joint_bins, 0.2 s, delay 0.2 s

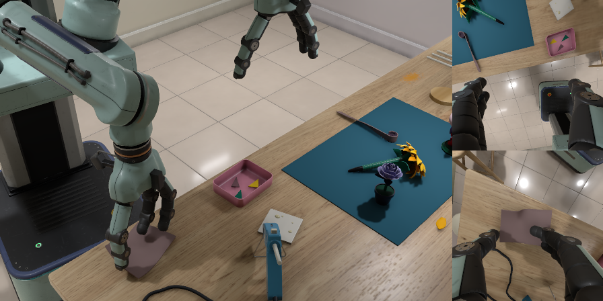R joints -17 70 3 46 -50 83 -115, 766 -9 47, 6 -2 -100, -49 87 -5, 72, tips 0 -69 181, 15 13 178, -15 39 178. L joints -4 28 -16 77 -38 86 58, 629 383 229, 0 0 -100, 0 -100 0, 152, tips 0 92 177, 15 -91 178, -15 -91 178. Torso joints 402. Camera 1375 -238 745, -65 43 -62, 55 84 1

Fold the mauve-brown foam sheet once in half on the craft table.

128 128 128 128 128 128 128 138 128 125 127 128 128 128 128 128 128 128 128 128 128 128 128 128 255 128 128 128 128 128 128 128 128 128 128
